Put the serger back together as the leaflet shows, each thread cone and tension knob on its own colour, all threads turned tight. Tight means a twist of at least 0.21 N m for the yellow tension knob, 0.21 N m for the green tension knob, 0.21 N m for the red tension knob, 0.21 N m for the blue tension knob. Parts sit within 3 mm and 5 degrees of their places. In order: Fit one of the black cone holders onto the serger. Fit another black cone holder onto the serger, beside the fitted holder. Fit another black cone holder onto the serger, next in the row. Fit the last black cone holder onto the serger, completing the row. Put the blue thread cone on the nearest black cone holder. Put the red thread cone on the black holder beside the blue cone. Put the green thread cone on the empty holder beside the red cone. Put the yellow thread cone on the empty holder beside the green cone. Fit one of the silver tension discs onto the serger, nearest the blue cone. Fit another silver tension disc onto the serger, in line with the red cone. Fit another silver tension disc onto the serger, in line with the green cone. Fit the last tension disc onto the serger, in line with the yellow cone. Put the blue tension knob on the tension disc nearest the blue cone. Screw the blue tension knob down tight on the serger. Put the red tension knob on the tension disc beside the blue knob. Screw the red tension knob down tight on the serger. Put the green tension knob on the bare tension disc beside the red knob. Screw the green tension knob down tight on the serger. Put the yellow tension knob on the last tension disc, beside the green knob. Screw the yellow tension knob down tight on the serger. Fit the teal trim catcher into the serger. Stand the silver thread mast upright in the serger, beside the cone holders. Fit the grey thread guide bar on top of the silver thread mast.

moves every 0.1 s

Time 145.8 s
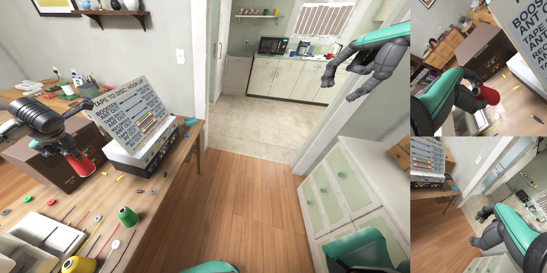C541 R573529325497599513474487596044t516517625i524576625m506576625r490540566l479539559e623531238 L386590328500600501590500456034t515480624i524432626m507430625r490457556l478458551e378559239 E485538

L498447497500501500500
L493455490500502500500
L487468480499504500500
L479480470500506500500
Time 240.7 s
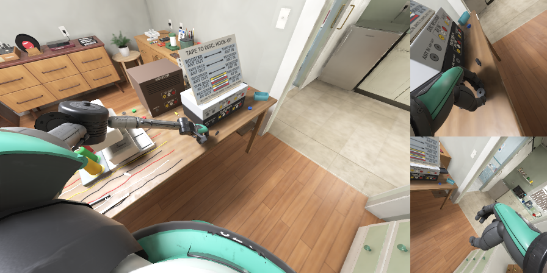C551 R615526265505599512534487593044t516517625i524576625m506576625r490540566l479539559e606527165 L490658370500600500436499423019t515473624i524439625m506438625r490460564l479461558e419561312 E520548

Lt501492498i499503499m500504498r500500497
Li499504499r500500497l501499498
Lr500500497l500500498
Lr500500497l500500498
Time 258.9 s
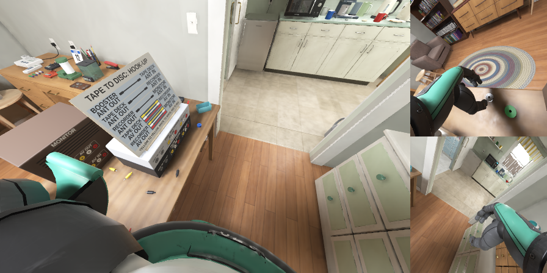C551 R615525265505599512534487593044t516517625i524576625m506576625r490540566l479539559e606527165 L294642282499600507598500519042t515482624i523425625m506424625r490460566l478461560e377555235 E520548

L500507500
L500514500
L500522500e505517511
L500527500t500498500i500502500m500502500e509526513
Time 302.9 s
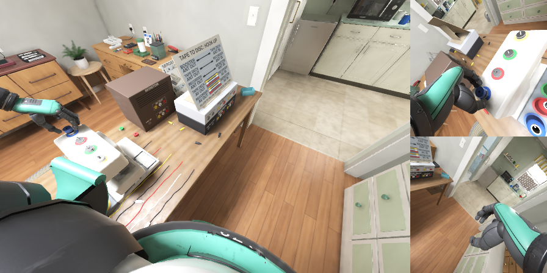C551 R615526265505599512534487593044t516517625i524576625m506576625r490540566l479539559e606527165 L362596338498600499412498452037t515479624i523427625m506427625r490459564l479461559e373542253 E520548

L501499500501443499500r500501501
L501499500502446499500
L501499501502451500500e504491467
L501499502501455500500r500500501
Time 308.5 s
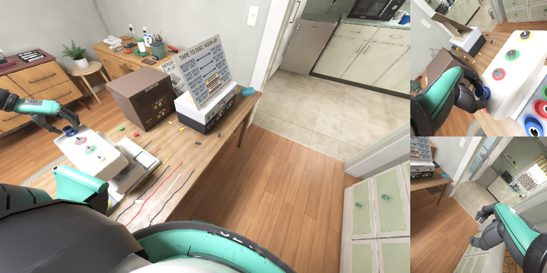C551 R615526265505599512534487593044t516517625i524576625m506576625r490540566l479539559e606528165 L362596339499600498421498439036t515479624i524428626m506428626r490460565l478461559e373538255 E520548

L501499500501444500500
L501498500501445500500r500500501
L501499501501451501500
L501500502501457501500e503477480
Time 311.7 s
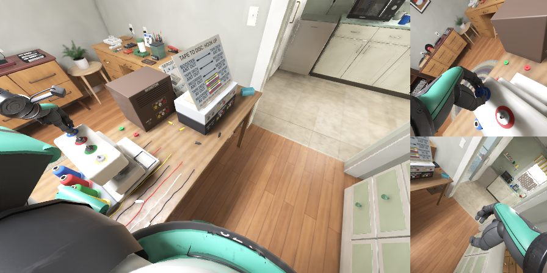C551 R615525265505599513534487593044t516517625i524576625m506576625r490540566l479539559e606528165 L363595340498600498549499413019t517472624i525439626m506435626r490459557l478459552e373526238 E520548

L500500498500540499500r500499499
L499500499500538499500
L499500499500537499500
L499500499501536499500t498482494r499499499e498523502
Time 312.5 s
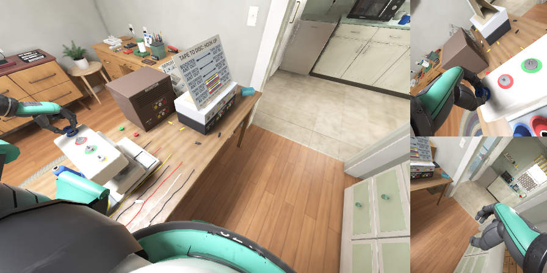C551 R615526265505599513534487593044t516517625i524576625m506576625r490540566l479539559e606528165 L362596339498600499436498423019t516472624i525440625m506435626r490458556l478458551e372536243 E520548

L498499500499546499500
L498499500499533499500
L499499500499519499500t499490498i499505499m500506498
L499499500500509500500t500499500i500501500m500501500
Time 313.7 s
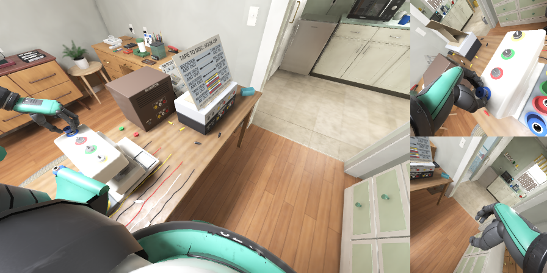C551 R615526265505599512534487593044t516517625i524576625m506576625r490540566l479539559e606528165 L362596339499600498411498455030t516477624i525433625m507430626r490458556l478458551e373536258 E520548

L500500500500478500500t499499500i499497500m500501500r500502506
L501500500500465500500i499498500r500500505l501502506
L501499500501455500500r500500503
L501499500501452500500r500500502l500500503
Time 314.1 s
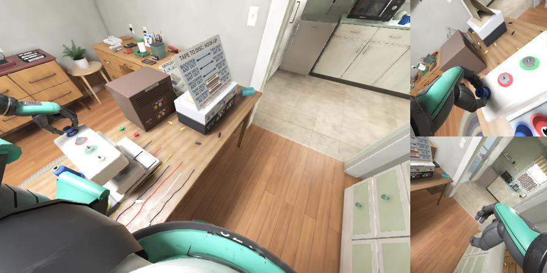C551 R615526265505599512534487593044t516517625i524576625m506576625r490540566l479539559e606528165 L362596339499600498446498416030t516476624i524431625m507431626r490459562l479461557e372535245 E520548

L501499501501453500500r500500502l500500502
L501499502501458500500r500500502
L501500502501461500500r500500502e504471488
L500500501501463500500r500500502l501500501
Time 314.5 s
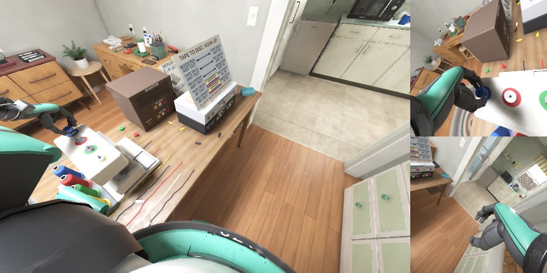C551 R615526265505599512534487593044t516517625i524576625m506576625r490540566l479539559e606528165 L362596339500600499504499400030t515476624i524431625m507431626r490460565l478461559e374525236 E520548

L501500501500465500500e502482502
L501500501500465500500
L500499501500461501500e499500507
L499499501500457501500
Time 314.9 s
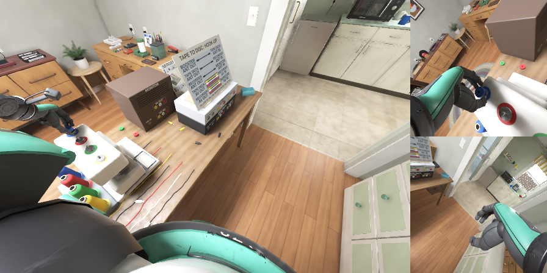C551 R615525265505599512534487593044t516517625i524576625m506576625r490540566l479539559e606527165 L363595339500600499554499416030t515476624i524431625m507431626r490459566l479461560e374520238 E520548

L498499502501454501500
L499500502500452501500
L499500501500451500500e496515536
L498500501499451500500t500498500i500502500m500502500
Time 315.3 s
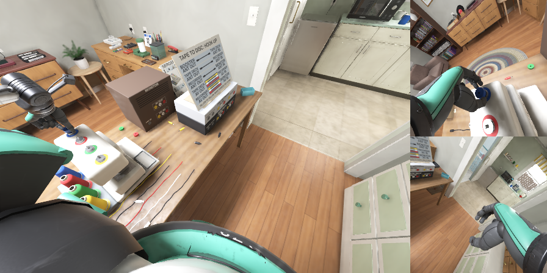C551 R615526265505599513534487593044t516517625i524576625m506576625r490540566l479539559e606528165 L362595340500600501595500470030t515476624i524431625m507431626r490459566l479461560e373524249 E520548

L499500501499460500500t500495500i500505500m500506500
L500501500499472500500t499500500i500505500
L500500499499485500500t500501500i500505500m500506500
Li500505500m500501499
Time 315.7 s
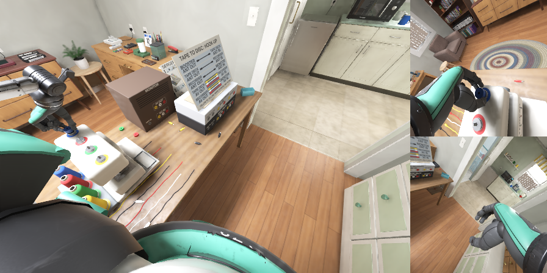C551 R615526265505599512534487593044t516517625i524576625m506576625r490540566l479539559e606528165 L361596340499600500600501504025t515476625i524437625m507435626r490459566l479461560e373527259 E520548

L500500499499499500500i500505500
Li500506500
Lt500497499i500501499m500502499
L501500500500506500500t500491498i499503498m499505498r500500499l500500499
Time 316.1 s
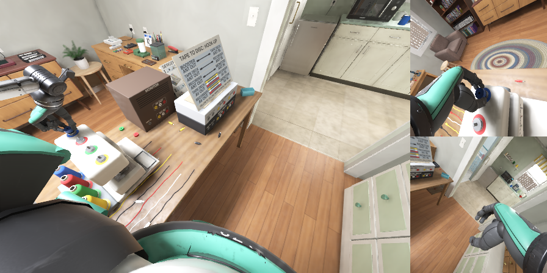C551 R615526265505599512534487593044t516517625i524576625m506576625r490540566l479539559e606528165 L361596340499600499600501504023t515475624i524439626m507435625r490459566l479461560e373528260 E520548

L502500500500515500500t501485497i498506498m499507498r500500497l500500497
L501499500499528500500t501484496i498508497m499508497
L501499499499540500500r500500497
L501499499500547500500t500485496i499509497m500509497r500500497l501499498
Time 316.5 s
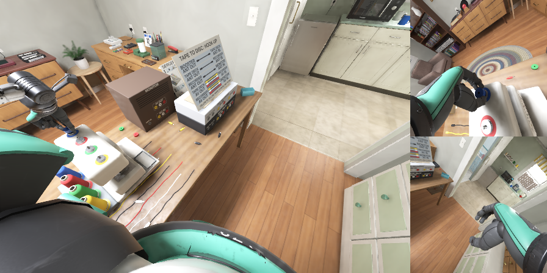C551 R615526265505599512534487593044t516517625i524576625m506576625r490540566l479539559e606528165 L362596340499600498591500459020t517473624i523440625m506436625r490460562l479460557e373524251 E520548

L501499498500549500500l501499498e503491463
L501499498500549500500t499485496r500500497l501499498
L501500498500548499500t498485496l500500498
L500500498500544499500r500499497l500500498
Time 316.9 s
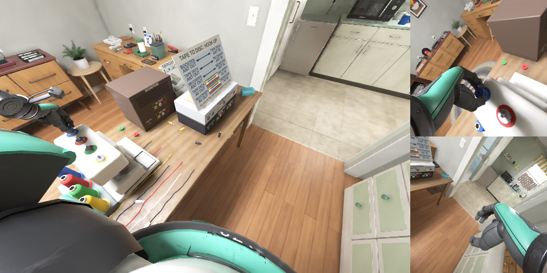C551 R615526265505599512534487593044t516517625i524576625m506576625r490540566l479539559e606528165 L363595340499600498544499410020t516473624i524440625m506436625r490460559l479460554e374520239 E520548

L500499498501538500500
L499499498501535500500r500499498l500499498
L498500498500535499500
L498499498500536499500
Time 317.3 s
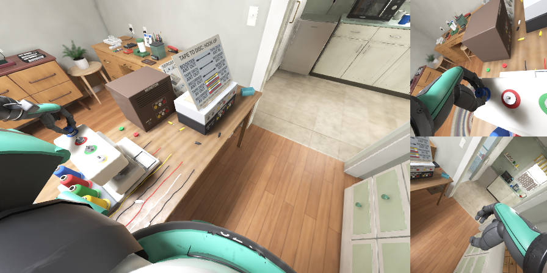C551 R615526265505599512534487593044t516517625i524576625m506576625r490540566l479539559e606528165 L363595339498600498494498400020t516473624i524440625m506436625r490459557l478459552e374522237 E520548

L498499499500539499500t498485496r500499499l500499499
L498500499499544499500
L498499499499548499500
L497499499500549499500
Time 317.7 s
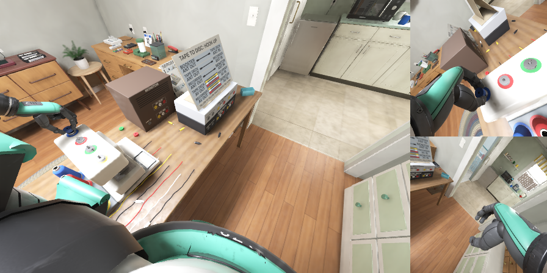C551 R615526265505599513534487593044t516517625i524576625m506576625r490540566l479539559e606528165 L363596339498600498435497424020t516473624i524440625m506436625r490458556l478458551e372533244 E520548

L497499500500544499500
L498499500500532499500
L498499500500519500500t498491498i499505498m500506498
L498499501499510500500t500498500i500501500m500501500
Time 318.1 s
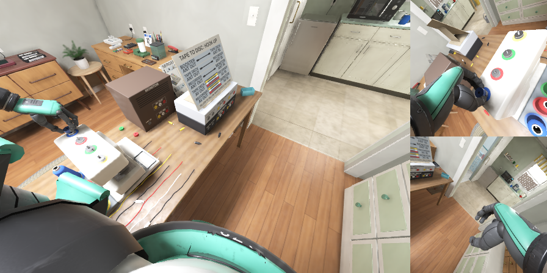C551 R615526265505599513534487593044t516517625i524576625m506576625r490540566l479539559e606528165 L362596338498600499410498456020t516473624i525439625m506435626r490458556l478458551e372535257 E520548

L498499501499505500500t500501500i500499500m500499500
Lt500502500i500499500m500499500
Lt499502500i499499500m500498500
Lt499503500i499498500m500498500
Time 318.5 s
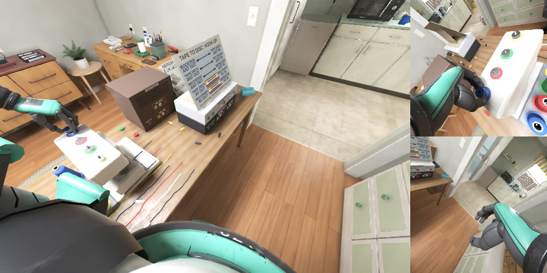C551 R615526265505599512534487593044t516517625i524576625m506576625r490540566l479539559e606528165 L362596338498600499409498458025t517475624i525436626m506433626r490458556l478458551e373535259 E520548

Li499498499m500497499
Lt500500499i500498499
L500500500500497500500t500499500m500499500
L500500500500490500500
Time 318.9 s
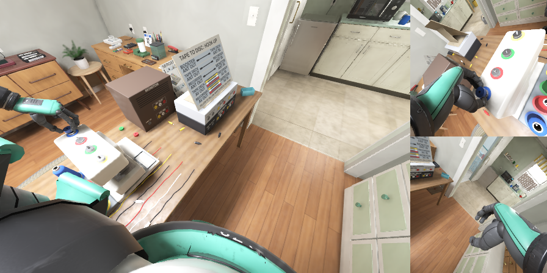C551 R615526265505599512534487593044t516517625i524576625m506576625r490540566l479539559e606528165 L362596339498600499411498455028t517476624i524434625m506431625r490458556l478458551e373535258 E520548

L500500500500479500500t499500500i500498500r500501502l500501501
L500500500500466500500t499500500i500497500r500503503l501502505e499502465
L501499500500456500500i499497500r500501506l500501503
L501499500501452500500r500501504l501502505
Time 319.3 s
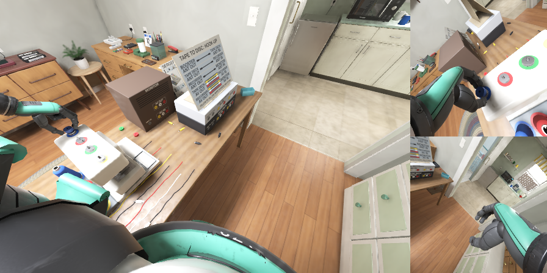C551 R615526265505599512534487593044t516517625i524576625m506576625r490540566l479539559e606528165 L362596339498600498445497417030t516476624i524431625m506431626r490460561l478459555e372534246 E520548

L501499500501453500500r500500503l500501504
L501499501502457500500r500500502
L501500501501461500500r500500502l500500502
L501500501501464500500r500500502
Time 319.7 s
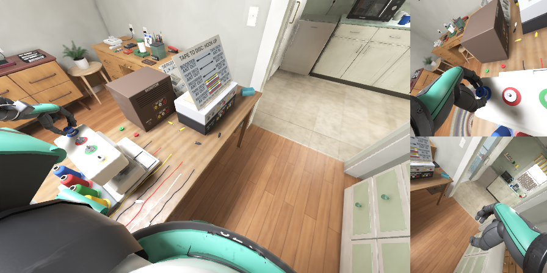C551 R615526265505599512534487593044t516517625i524576625m506576625r490540566l479539559e606528165 L362596339499600499496499400030t516476624i524431625m506431626r490460563l478461558e374524237 E520548

L501500501501466500500r500500502l501500501e504473504
L501500501500467500500r500500502e502487505
L500500501500464500500
L499500502500459500500e497505512
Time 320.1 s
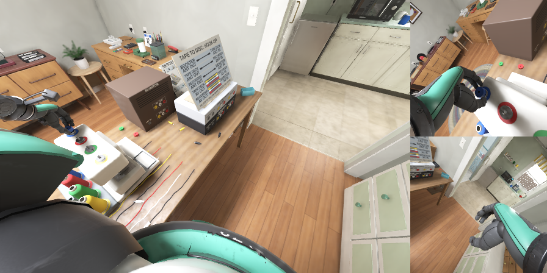C551 R615526265505599512534487593044t516517625i524576625m506576625r490540566l479539559e606528165 L363595339500600499550499414030t516476624i524431625m506431626r490460566l479461559e375516239 E520548

L498499502500455501500
L498499502500452501500
L498500501500451501500
L499500501500451501500
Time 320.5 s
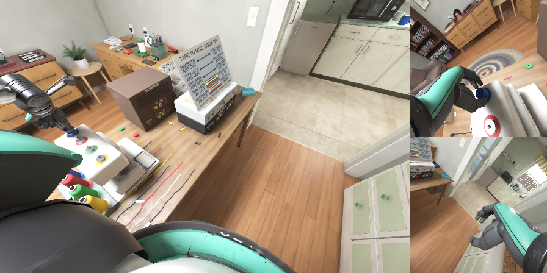C551 R615526265505599513534487593044t516517625i524576625m506576625r490540566l479539559e606528165 L362595340499600500594501465031t515476624i524431625m506431626r490460566l479461559e373520249 E520548

L500500500499457500500i500504500m500506499
L500500500499468500500
L499500499499481500500m500505500
L500500499i500504500m500499500
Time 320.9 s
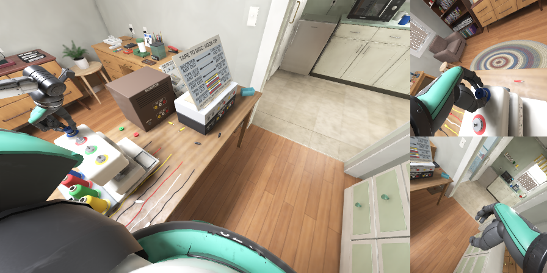C551 R615526265505599512534487593044t516517625i524576625m506576625r490540566l479539559e606528165 L361595340499600500600501504026t515476624i523435625m506435626r490460566l479461559e373524260 E520548

L500500499499498500500m500499500
Li500504500
Li500504500
L501500500500504500500i500504500
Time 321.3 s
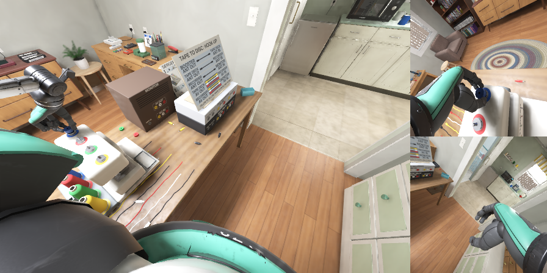C551 R615526265505599512534487593044t516517625i524576625m506576625r490540566l479539559e606528165 L361595340499600499600501504025t516476624i524438625m506434625r490460566l479461559e373525261 E520548

L501500500500512500500t500496499i500500499m500502499e499500490
L501500500499524500500t500492499i499502499m500504499r500499498l500500498
L501499499499537500500r500500497
L501499499500545500500t500493499i499503499m500504499l500500497
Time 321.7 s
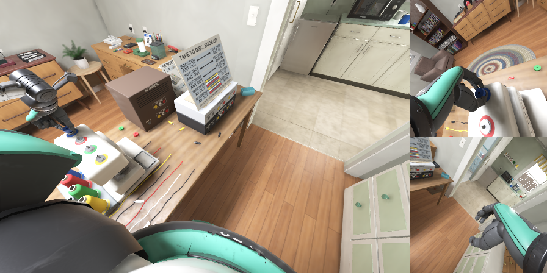C551 R615525265505599512534487593044t516517625i524576625m506576625r490540566l479539559e606528165 L362595340499600498593501464022t517473624i523438625m506435625r490460563l479461558e373522253 E520548

L501500498500548500500t499492498i500504499m500504498r500500497
L501499498500548500500t499490498i500505499m500505498r500500497l501499498e504489468
L501500498499548499500t498489497i499506498m500506497l501499498
L500500498500545499500t498487496i499507497m500508497r500500497l500499498
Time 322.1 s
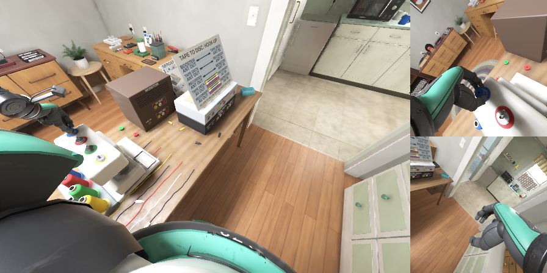C551 R615525265505599513534487593044t516517625i524576625m506576625r490540566l479539559e606528165 L363595340498600497556499417020t517472624i524439625m506435625r491460561l479460555e374517241 E520548

L499500498501539499500t499487496l500500498
L499499498501534500500t499487496i499507498r499499497l500500498
L498499499500533500500l500499498
L498499499500534499500m500509497l500499498
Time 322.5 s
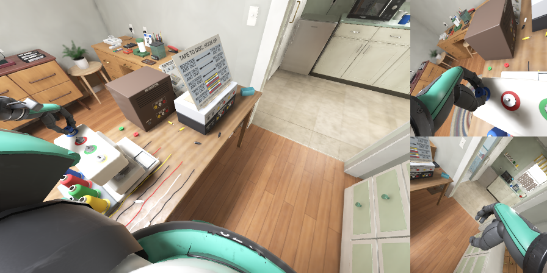C551 R615526265505599512534487593044t516517625i524576625m506576625r490540566l479539559e606528165 L363595339498600498501498400020t517472624i524439625m506435625r490459557l478459552e374518238 E520548

L498499499500536499500
L498499499500540499500t498487496r500499499
L498499499500545499500
L498499499500549499500
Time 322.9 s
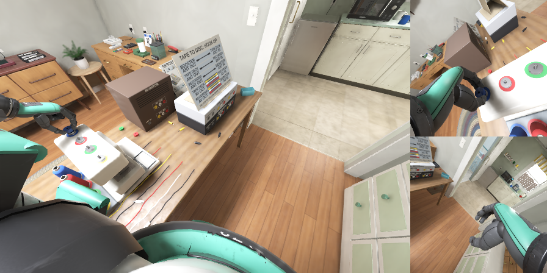C551 R615526265505599513534487593044t516517625i524576625m506576625r490540566l479539559e606528165 L362596339498600499444498417020t517472624i524439625m507435625r490458556l478459551e372530242 E520548

L498499500500549499500r500498499
L498499500500540499500
L498498500499526500500t498488497i499506498m499507497
L498499501499515500500t499495499i499503499m500503499r500501500
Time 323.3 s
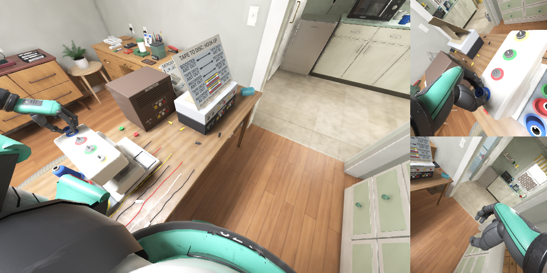C551 R615526265505599513534487593044t516517625i524576625m506576625r490540566l479539559e606528165 L362596338498600499411498454020t517472624i524439625m506435625r490457556l478459551e372534256 E520548

L499499501500508500500t500501500i500499500m501500500
Lm500499500
Lt499502500i500499500m500498500
L499499500t499502500i500498500m500498500
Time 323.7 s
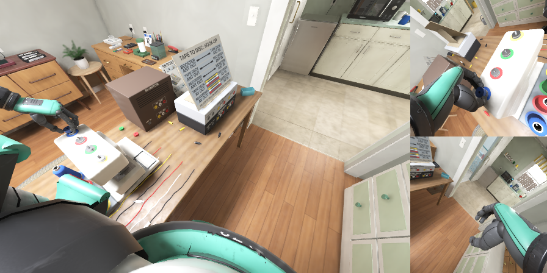C551 R615525265505599513534487593044t516517625i524576625m506576625r490540566l479539559e606528165 L362596339498600499409498458024t518474624i524437625m507433625r490458556l478459551e373534258 E520548

Lm500498500
hold
L500500500500495500500t500499500
L500500501500487500500
L500500500500474500500
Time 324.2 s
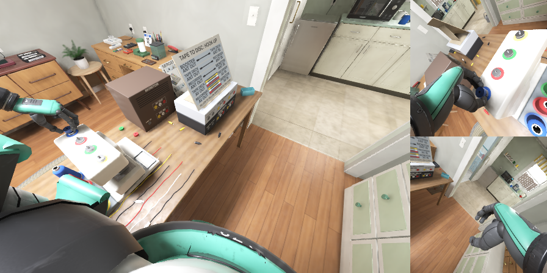C551 R615526265505599512534487593044t516517625i524576625m506576625r490540566l479539559e606528165 L362596338498600499412498453027t517475624i524435625m507431625r490458556l478459551e372534256 E520548

L500500500500461500500
L500500500500453500500
L501499501501451500500
L501499501501455500500e504478474
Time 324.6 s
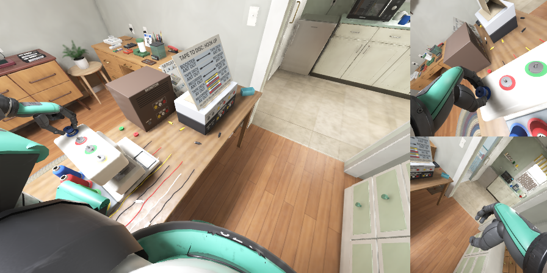C551 R615525265505599512534487593044t516517625i524576625m506576625r490540566l479539559e606528165 L362596339499600498451497413026t517474624i524435625m507431625r490458556l478459551e373529242 E520548

L500499501501460500500
L500500501501463500500
L500500501501466500500
L501500501501468500500e505474506
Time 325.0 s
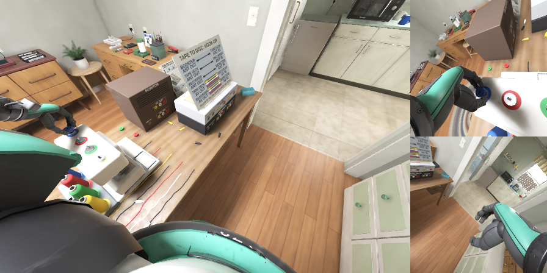C551 R615526265505599512534487593044t516517625i524576625m506576625r490540566l479539559e606528165 L362596339499600499512499401026t517474624i524435625m507431625r490458556l478459551e375515239 E520548

L501500501500468500500e502488506
L500500501500464500500
L499499501500460501500
L498499502500456501500t499500500i500498500r500501502l500501501e496511517
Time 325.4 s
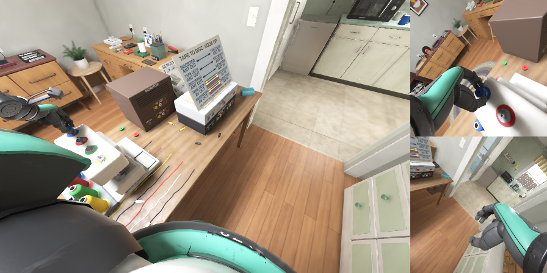C551 R615526265505599513534487593044t516517625i524576625m506576625r490540566l479539559e606528165 L363596340500600499559499419026t517474624i524435625m507431625r490458556l478459551e375513242 E520548

L499500502500453501500
L499500502500451500500l500500501
L498499501500450500500t499500500i499500500m500501500r500500503l501501503
L498500500499458500500t499499500i499505500m500505500r500501508l501502507
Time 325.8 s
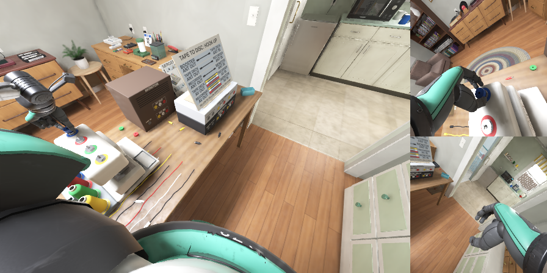C551 R615525265505599513534487593044t516517625i524576625m506576625r490540566l479539559e606528165 L362595340500600500597500475028t516475624i524433625m507431625r490459558l478460553e374518254 E520548

L499501499499470501500t499500500
L500501499499482500500i500505500m500505500l500500504
Li500505500
Li500505500m500501500
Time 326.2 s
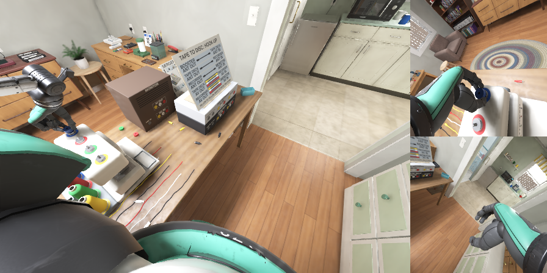C551 R615525265505599512534487593044t516517625i524576625m506576625r490540566l479539559e606528165 L361595340499600500600501505024t515476624i524439626m507436626r490460566l479461559e374522261 E520548

L501500499499500500500t500498500i500501500m500502499
Lt501491499i499502499m499505498r500500499l500500499
L501500500t501485497i499505498m499508497r500500497l500500497
L501500500500505500500t502483495i498508497m499510496l501500497
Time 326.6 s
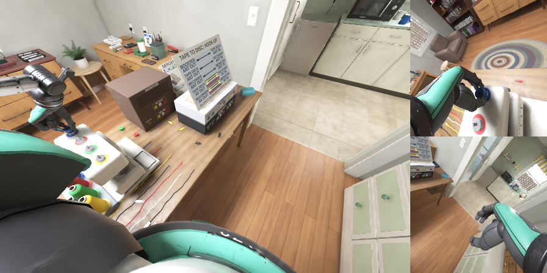C551 R615525265505599512534487593044t516517625i524576625m506576625r490540566l479539559e606528165 L361595340499600499600501505021t515474624i524439626m506436626r490460565l478461558e374522261 E520548

L501499499500513500500r500500497
L501499499500525500500t501484496i499510497m500512496r500500497l501499498e499492480
L501499499499538500500i499510497l501499498
L501499499499546500500t498484496m500511496r500500497l500500498
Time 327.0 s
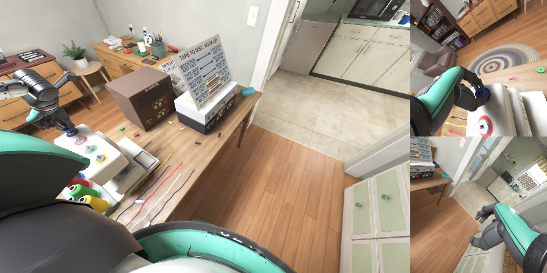C551 R615525265505599512534487593044t516517625i524576625m506576625r490540566l479539559e606528165 L362595340499600499596500471020t517473624i524441625m506437626r490460561l479460555e374519253 E520548

L502500499500548500500r500500497l500500498
L502500498500548500500
L502500498500548500500i498508497r500499498l500499498
L501500498500544499500
